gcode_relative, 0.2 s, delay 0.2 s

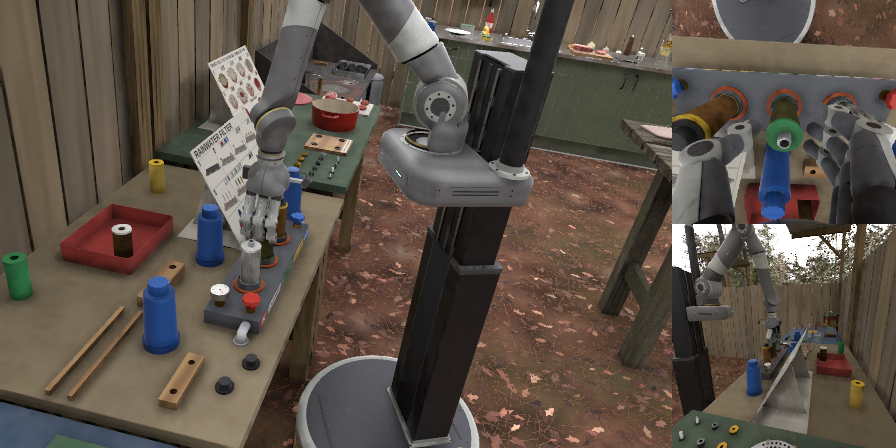R 435 -44 143, 0 0 -100, 41 91 0, 62, tips 0 -44 176, 30 41 178, 0 42 178, -30 41 178. Base. Camera 607 1116 813, -25 -84 -48, -97 23 12

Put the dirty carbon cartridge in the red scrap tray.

G91 G1 X0.0 Y0.0 Z0.0 A0.0 B0.0 C0.0 S45.3
M100 (thumb) 0.0 12.2 0.0
M100 (index) 0.0 -12.3 -0.1
M100 (middle) 0.0 -12.1 0.1
M100 (ring) 0.0 -13.3 0.0
